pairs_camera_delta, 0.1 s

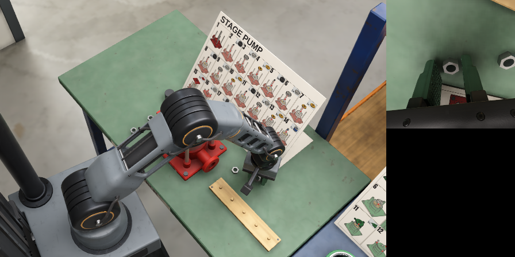R 192 142 1369, -2 54 84, -94 -29 17, 29. Base. Camera 1254, 2 -53 -85

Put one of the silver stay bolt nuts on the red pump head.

position x=+0 y=+4 z=+7 rotation rx=+0.0 ry=+0.1 rz=+0.1 | base forward=+0 left=+0 turn_left=+0.0
